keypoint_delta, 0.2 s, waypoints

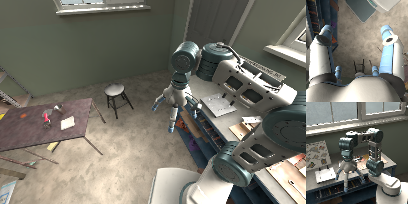R 94 421 319, 0 100 0, -97 0 24, 160, tips 0 -93 158, 93 0 158, 0 93 158, -93 0 158. Base. Camera 728, 0 74 67, 100 0 0

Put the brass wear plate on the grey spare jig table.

R499499499501501500501501500i500500500 B501500500
